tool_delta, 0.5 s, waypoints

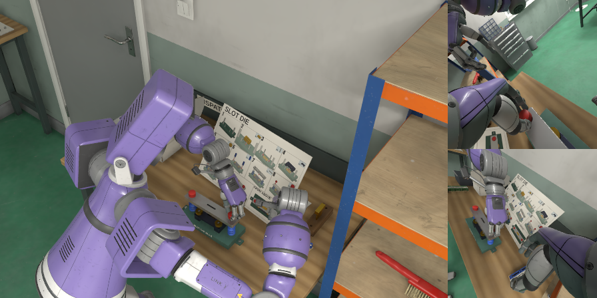R 139 1170 958, -19 98 -10, 17 13 98, 52, tips 15 13 125, 24 80 126, 6 81 125, -10 40 66. L 19 1271 1090, 0 100 2, -59 -2 81, 18, tips 16 -30 125, 23 -63 126, 6 -63 125, -11 -43 55. Base. Camera 1398, 0 67 74, 100 1 0

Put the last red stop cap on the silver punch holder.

R500500500500500500501t501499499i500500500m500500500r500500500 L500500509500500500485t501483495i498510497m500506498r500500500 B500500500
